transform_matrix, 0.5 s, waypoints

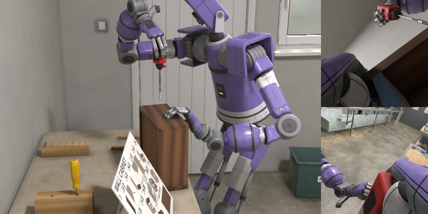R 366 -10 477, -24 9 -97, 25 97 3, 33, tips -3 21 121, 21 65 124, 4 74 126, -16 67 122. L 448 135 252, 94 -33 0, 2 5 -100, 10, tips 15 -35 125, 18 -59 125, 4 -59 125, -12 -58 122. Base. Camera 1387 1432 791, -55 -78 -29, -82 58 -1
right matrix: -0.937 0.251 -0.242 0.366 0.235 0.967 0.094 -0.010 0.258 0.031 -0.966 0.477; gripper: 0.033; thumb: -0.003 0.021 0.121; index: 0.021 0.065 0.124; middle: 0.004 0.074 0.126; ring: -0.016 0.067 0.122
left matrix: -0.330 0.019 0.944 0.448 -0.943 0.045 -0.330 0.135 -0.049 -0.999 0.003 0.252; gripper: 0.010; thumb: 0.015 -0.035 0.125; index: 0.018 -0.059 0.125; middle: 0.004 -0.059 0.125; ring: -0.012 -0.058 0.122
base: 0.000 0.000 0.000

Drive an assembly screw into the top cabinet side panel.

right matrix: -0.939 0.253 -0.234 0.366 0.236 0.967 0.098 -0.009 0.251 0.037 -0.967 0.459; gripper: 0.018; thumb: 0.011 0.069 0.101; index: 0.020 0.040 0.113; middle: 0.004 0.056 0.120; ring: -0.013 0.061 0.120
left matrix: -0.329 0.018 0.944 0.448 -0.943 0.040 -0.329 0.136 -0.044 -0.999 0.004 0.252; gripper: 0.000; thumb: 0.020 -0.073 0.104; index: 0.020 -0.037 0.115; middle: 0.005 -0.049 0.120; ring: -0.012 -0.052 0.119
